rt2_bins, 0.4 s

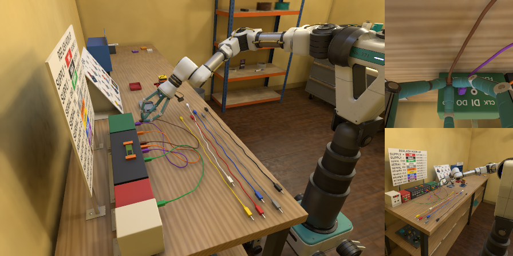R 737 -427 54, 70 2 -71, 34 87 36, 5, tips 0 -11 199, 10 6 199, -3 2 196. Base. Camera 836 505 567, -28 -80 -53, -94 33 0

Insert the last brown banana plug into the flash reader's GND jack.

0 133 128 129 128 119 126 255 128 128 128 127 128 128 127 129 129 128 128 128
